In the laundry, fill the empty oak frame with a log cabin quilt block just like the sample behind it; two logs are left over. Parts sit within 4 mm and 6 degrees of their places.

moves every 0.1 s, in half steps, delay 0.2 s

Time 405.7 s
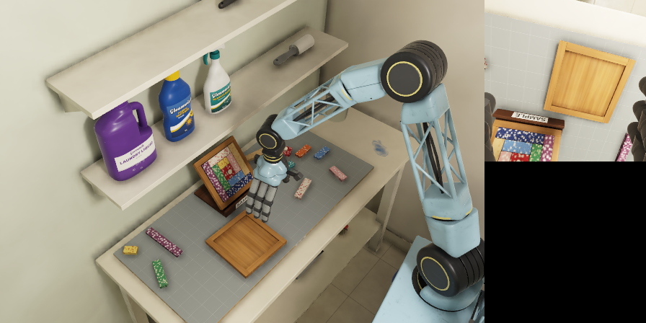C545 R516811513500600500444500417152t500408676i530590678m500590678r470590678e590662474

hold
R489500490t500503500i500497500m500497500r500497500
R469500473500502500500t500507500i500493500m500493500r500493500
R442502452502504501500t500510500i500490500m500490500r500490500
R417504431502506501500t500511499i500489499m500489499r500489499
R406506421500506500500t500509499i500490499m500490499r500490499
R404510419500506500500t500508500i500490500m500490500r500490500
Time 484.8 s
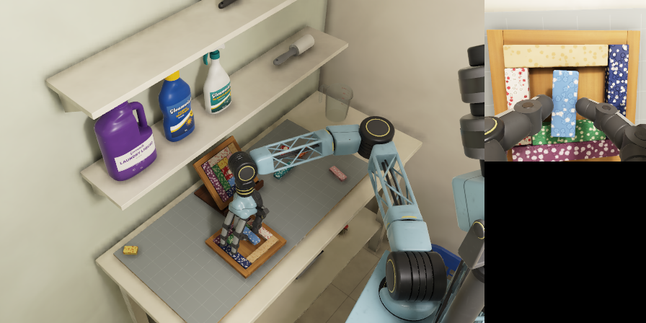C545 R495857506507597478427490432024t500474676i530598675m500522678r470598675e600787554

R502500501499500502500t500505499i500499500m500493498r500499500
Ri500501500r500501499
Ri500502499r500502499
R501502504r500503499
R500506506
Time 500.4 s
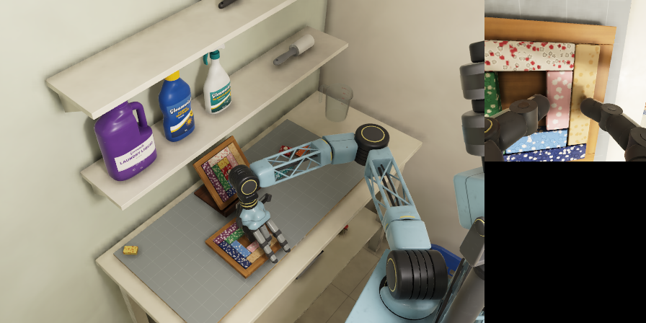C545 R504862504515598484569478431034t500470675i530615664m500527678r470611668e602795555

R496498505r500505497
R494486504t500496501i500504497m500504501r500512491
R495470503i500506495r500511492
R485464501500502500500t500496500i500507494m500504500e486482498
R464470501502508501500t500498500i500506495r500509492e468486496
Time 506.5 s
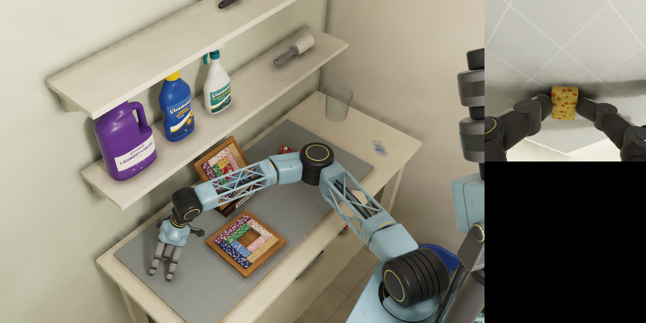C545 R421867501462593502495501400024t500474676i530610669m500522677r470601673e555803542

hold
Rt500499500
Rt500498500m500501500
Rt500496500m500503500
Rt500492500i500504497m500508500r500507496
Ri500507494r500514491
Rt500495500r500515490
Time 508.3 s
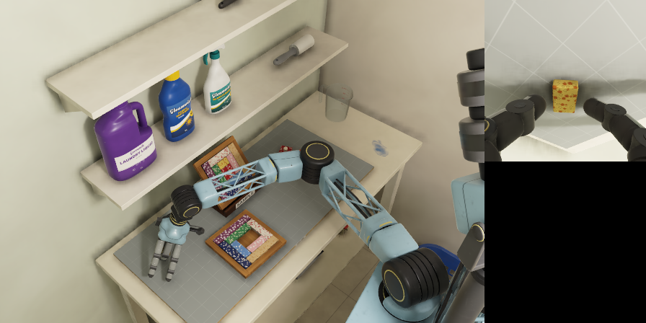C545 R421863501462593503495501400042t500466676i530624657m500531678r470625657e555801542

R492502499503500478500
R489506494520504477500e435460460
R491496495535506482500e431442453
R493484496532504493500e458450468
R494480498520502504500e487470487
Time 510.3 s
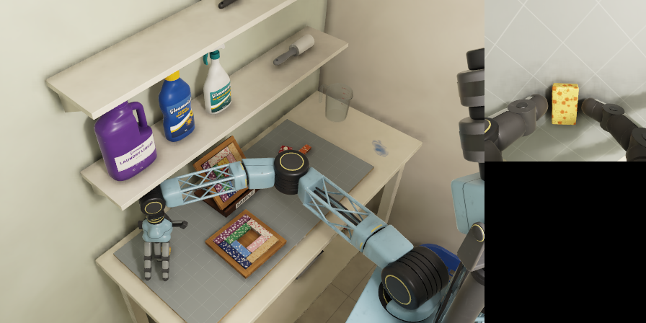C545 R419867501500600500495500400036t500468676i530624658m500528678r470624658e532797527

Ri500504496r500505496
Rt500501500i500503497m500500501r500505496
R500502500t500505500m500497501
R500500500
Rt500505500m500495500
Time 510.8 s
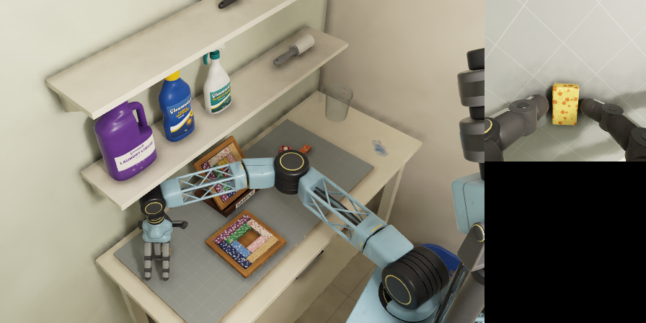C545 R419867501500600501495501400035t500469676i530622660m500528678r470625657e532797527

Rt500505500m500494500
Rt500505500m500494500
Rt500501500m500499500
R500502500t500504498i500503498m500493497r500500499
R500500500t500507497i500499501m500486495r500497503
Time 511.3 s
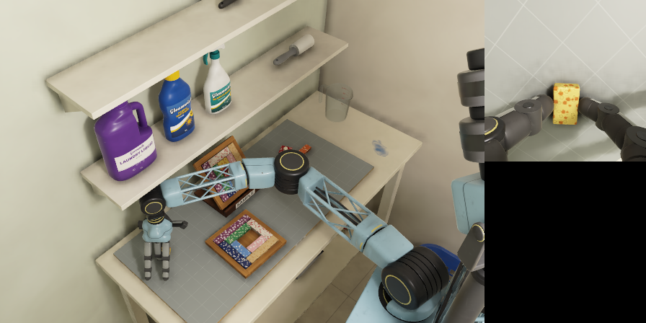C545 R419867501500600500495500400026t500475676i530621660m500525679r470623658e532797527

R500488500t500510496i500494505m500482493r500493506
R504476499i500492506m500484494r500492506
R527476502t500510497i500491507r500491507e520492517
R553484506i500492506m500485495r500492505
R577494510501508498500i500492505r500493505
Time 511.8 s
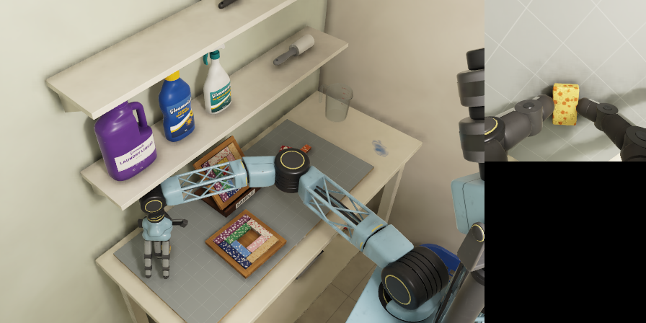C545 R421864501500600500495500400023t500476676i530614666m500522677r470614666e534795528

R590500508501522498500e569492545
R576500505501544498500i500497502r500494504e562494537
R558498504501564498500i500495503r500497502e546494525
R546496502501574498500i500494503r500499500e536494520
R546496502501576498500i500496502r500500499e532490517
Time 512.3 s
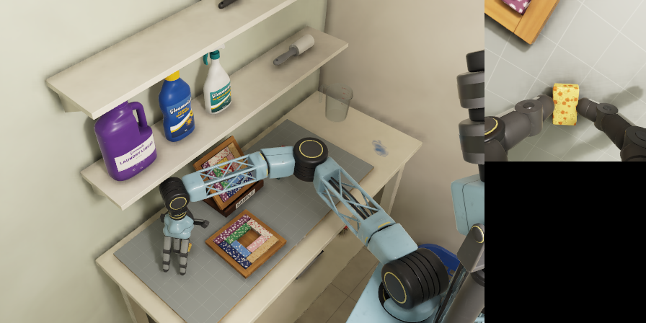C545 R440863503500600502465502406023t500475676i530607671m500522677r470605672e550793539

R547494503500576500500i500497501r500499500e536488518
R546492500500576500500i500496502r500496502e533484515
R546486502500576500500r500493504e532480512
R545482504501574498500i500495502e534482513
R544476501501574498500e532474510
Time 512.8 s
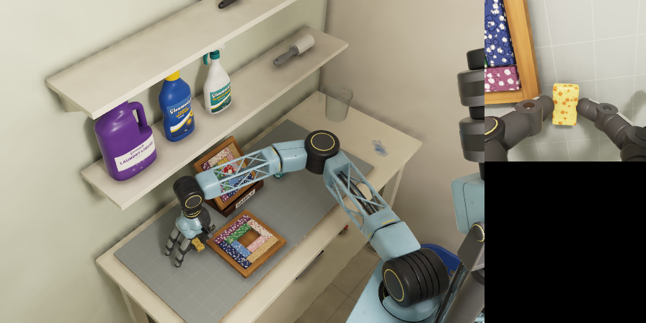C545 R451861503501600502416502446023t500476676i530600674m500522677r470603672e558790542

R545472504502576501500e538472512
R546474502502576501500e537472510
R545476504502574501500e539474510
R543486503503574499500e534474507
R542496505502576501500e534478507
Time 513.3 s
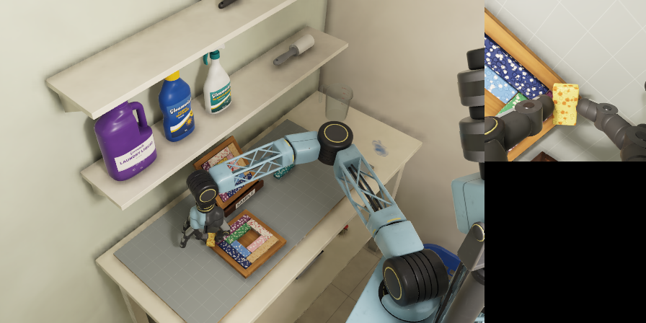C545 R465854504502600503402502520023t500476676i530595676m500522677r470598675e570782546

R542500505502576501500e535482507
R541498505502574501500e537482508
R541500505502574501500e536478505
R540500507504576501500e535474503
R539500508504576501500e537476503
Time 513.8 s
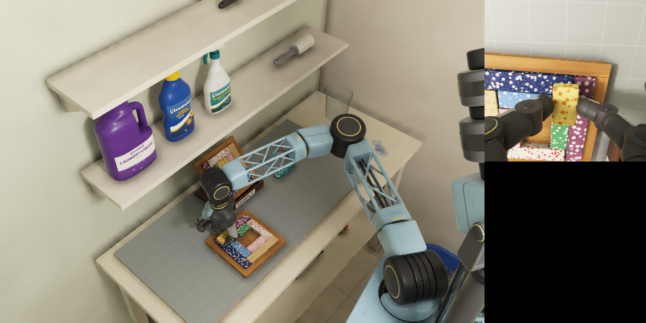C545 R475854505503600503433500574023t500476676i530595676m500522677r470598675e578777548

R539502508503576503500e537480503
R539504510503574503500e537478501
R537506510501574503500e535480501
R534508511501576503500e534480500
R534512511504576501500e532480500
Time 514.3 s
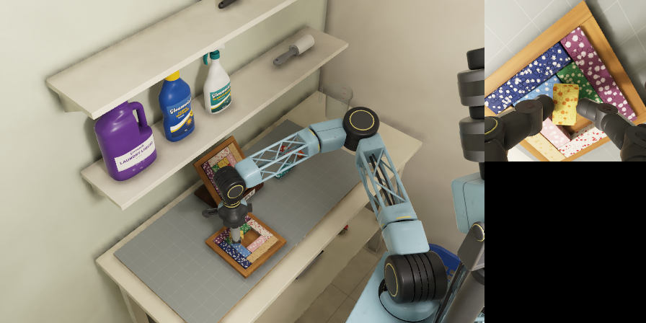C545 R486855508504600504497496600023t500476676i530595676m500522677r470598675e588771549

R534514513504574501500e530482499
R532514512503572503500e530486499
R525510512503558503500e525488500
R517508507502540501500
R507506504500520500500
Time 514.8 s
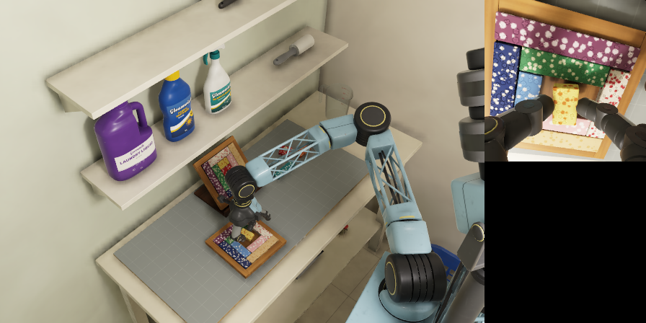C545 R494858511504600504561494579023t500476676i530595676m500522677r470598675e597766549

hold
hold
hold
R499502497497500501500
R497508497495500503500
R498512499495500503500
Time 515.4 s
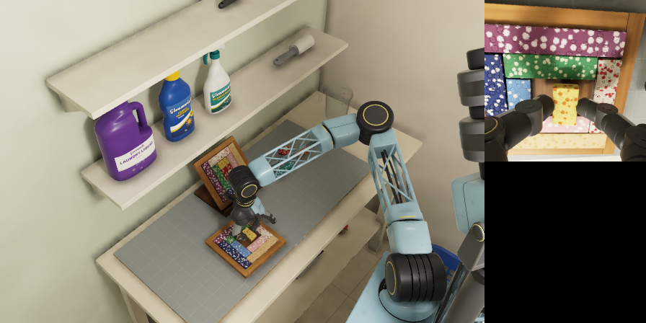C545 R496859512504600504571495570023t500476676i530595676m500522677r470598675e599765549

R500514500
R501514498
R499516497501500503500
R500514500e499510502
R502508501502500501500e499510502
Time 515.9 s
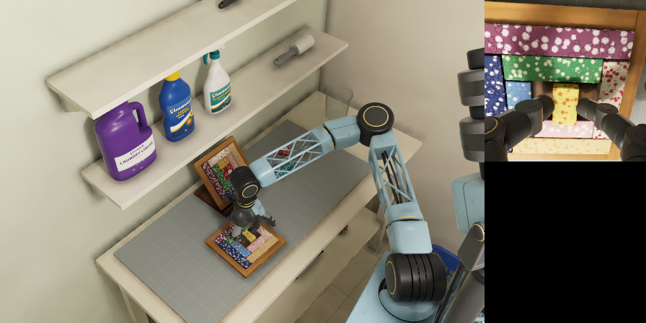C545 R496862511503600501571497570023t500476676i530595676m500522677r470598675e600767549

Re498502499
hold
R500500500
hold
Rt500511496i500499500
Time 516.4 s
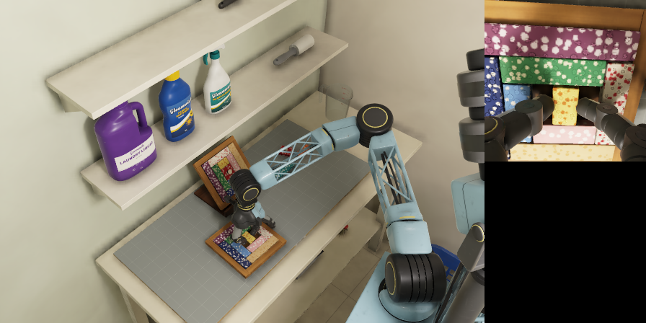C545 R496864511502600502571497570023t500476676i530595676m500522677r470598675e600768549

hold
Rt500506498m500493498
R500498500t500499500i500501500m500499500
Rm500501500
R500498500t500499500
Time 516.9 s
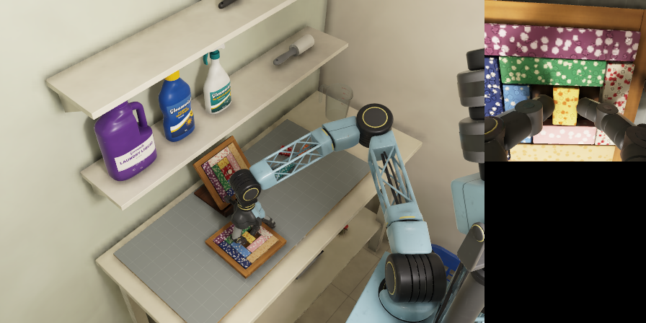C545 R495864511502600502571497570024t500476675i530594676m500523678r470598675e600768549

Rt500499500
R500498500t500499500m500500499
R500496500507500490500t500497500m500502499
R499490497523500476500t500497500m500503500e418454474
R502488501528500473500e417452471
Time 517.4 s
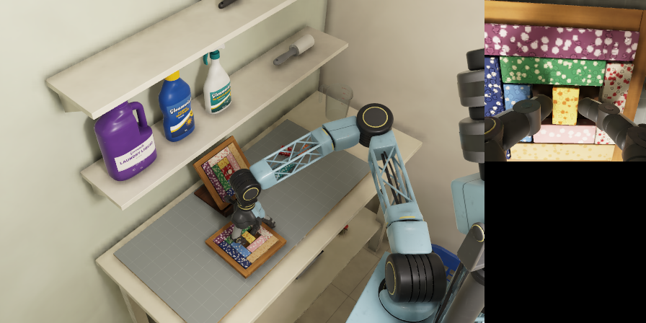C545 R496863512505600504571494570028t500473676i530596676m500525677r470598675e598767549

R513492513i500513493r500512493
R524496524i500517491r500516491
R526500525i500517490r500519487
R516500516i500514490r500513491
Ri500510492r500509493
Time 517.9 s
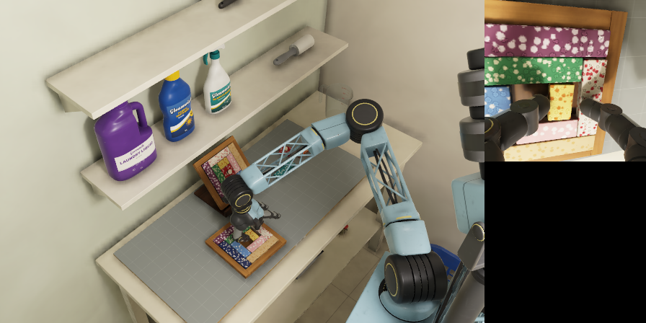C545 R499862515516597516570478568033t500471676i530608669m500527678r470610669e590760545

hold
Ri500504497
Rr500503498
R501498498r500502498
R497496495r500502498e494504500
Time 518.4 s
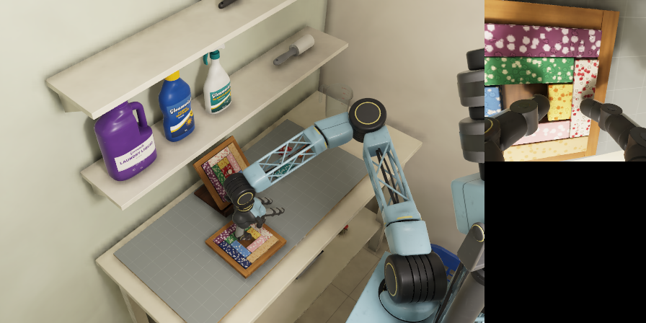C545 R501862516516597516570478568033t500470676i530621660m500527678r470619662e592759545

R494486494i500504497r500504496e494500498
R495472496t500503499i500502498m500496499r500502498e497490495
R503464511500498500500t500501500i500503497m500499500r500503497e514484496
R512468535500494500500t500502500i500501499m500498500r500501499e534488500
R523480566496490505500t500505499i500497502m500493498r500497503e565500508
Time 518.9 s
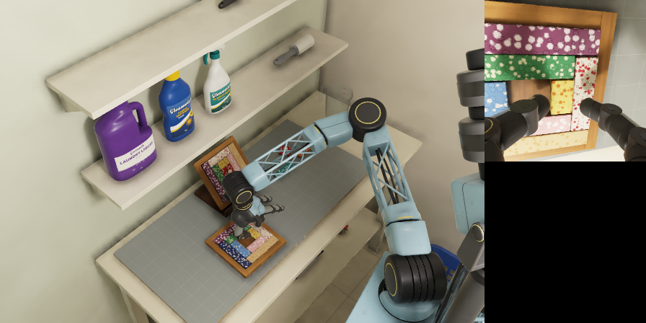C545 R500857516516597516569477569030t500471675i530623658m500525677r470623658e593757545

R533486593494486513500t500499500i500501500m500501500r500501499e603514514
R539490607493484521500t500503499i500499501m500495499r500499501e628524514
R539496607494482525500t500499501i500502498m500503502r500502498e635536510
R539498607497482528500i500501499e635548505
R541500614501482530500m500503501e635556499
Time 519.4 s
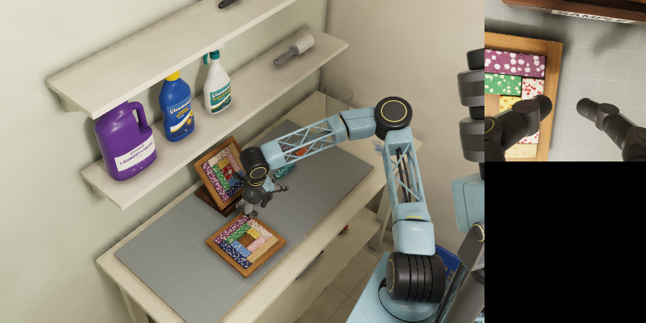C545 R507853537504599513563488577026t500473675i530624658m500522677r470623658e613760547

R544500619505482529500e625556492
R543502621510484526500e609550487
R543502621512484521500e593548486
R545502622513482517500e576550487
R542502623512482514500e561548488
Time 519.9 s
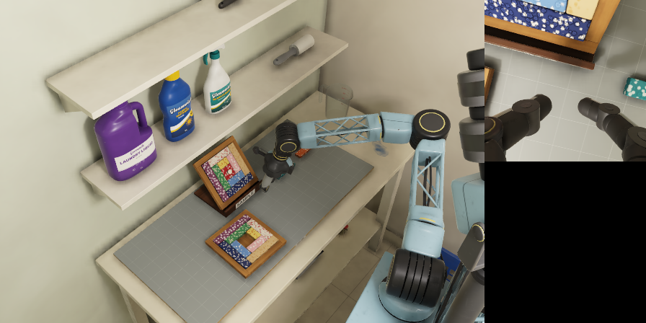C545 R517853568477596514550499586029t500472676i530625657m500525678r470624657e645773546

R542500623511484512500e545546491
R541500622508484507500e527540496
R540502624507484504500e508538502
R538506624505488504500e496538507
R539514622506494502500e486536510
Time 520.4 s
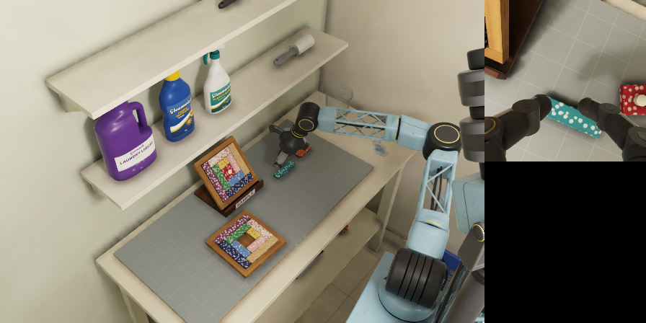C545 R529853602465592517535496594029t500472676i530625657m500525678r470624657e659786544

R533520605504498501500e482526509
R524522577e480524510
R513518544
R503510516
R499502502
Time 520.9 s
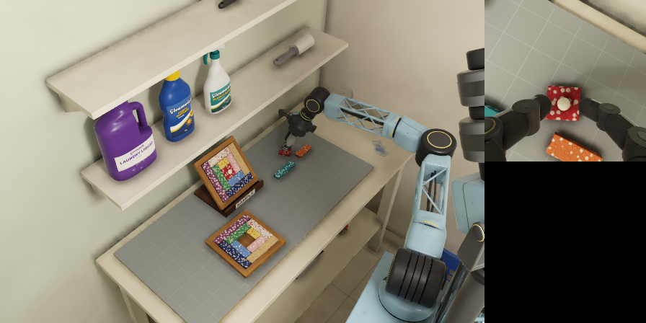C545 R537857628462591516530496595029t500472676i530625657m500525678r470624657e656795546

hold
hold
R494508492496502494500
R492514485489504488500
R491518489488502486500
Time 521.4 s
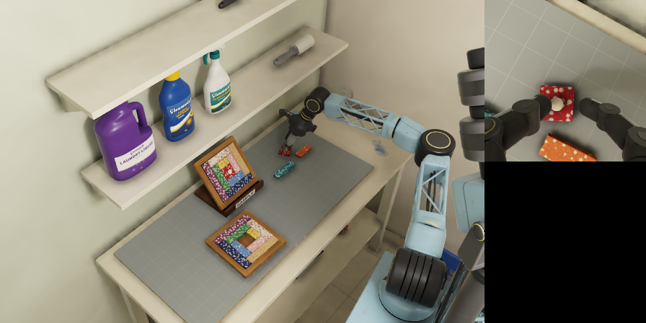C545 R538858629464592516531495595029t500472676i530625657m500525678r470624657e654795547

R497516495487500487500t500502500m500499500
R499518497492500491500t500502499m500498499
R500516500t500506498i500496503m500492498r500496503
R500508500t500502500i500500501m500498500r500501500
Rt500503499i500499501m500496499r500499501
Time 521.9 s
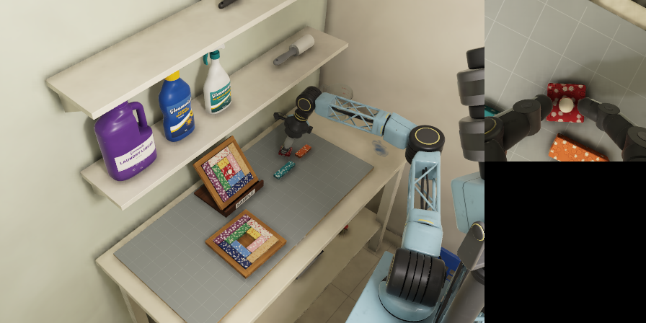C545 R537863627472596509532500595027t500474676i530625657m500524678r470624657e647793549

Rt500499501i500502499m500502501r500502498
hold
Rt500500501m500501501r500501499
R500502500t500504501m500497501
Rt500505500
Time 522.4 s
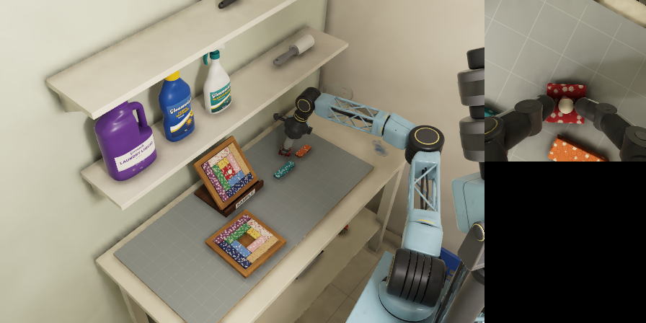C545 R537864627473596509532500595023t500475676i530625657m500522678r470624657e647793549

Rt500505500m500495500
Rt500506500m500495500
R500500500t500501500m500495500
Rt500503499m500496499r500499501
Rt500505498i500497502m500492497r500496504
Ri500495504r500495505
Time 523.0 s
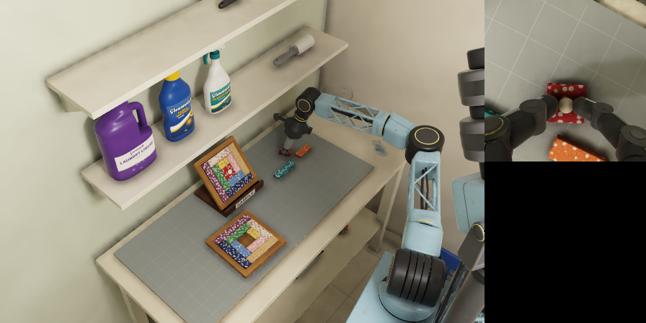C545 R537864627472596509532500595015t500479677i530625657m500518679r470625657e647793549

Rt500505498i500495504m500493497r500493506
R500500500i500492506r500494505
R500492500t500505498i500492506m500493497r500497502e503504499
R499482496i500493505m500493498r500497502
R500474475r500497502
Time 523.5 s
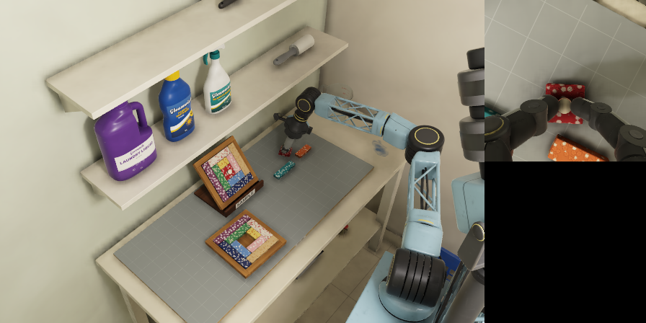C545 R537863627472596509532500595011t500481676i530616664m500516678r470617663e647794549

R498468447r500495503
R497462417e541472484
R493460397e547470479
R489472385500498500500e542472480
R484486381499492502500e535476482
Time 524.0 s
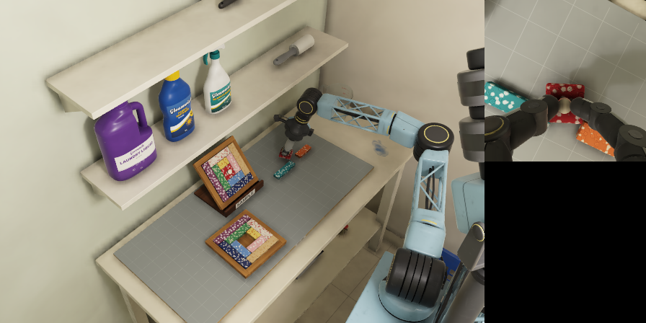C545 R536855614473596510532500595011t500481676i530612666m500515678r470612667e653789547

R480498380497480501500e527492488
R475500381498470499500e514502494
R468500383498464499500e504506499
R463500385497462501500e492508504
R456500387497460501500e485506508
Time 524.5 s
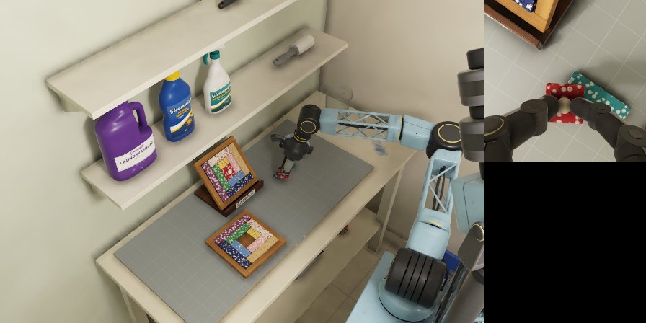C545 R531853582471596507517498598011t500481676i530612666m500515678r470611667e661784543

R452500388498460499500e475508513
R449500389498460499500e465508516
R449500391498460499500e458508518
R444500394500460500500e447508521
R439500396500460500500e434508523
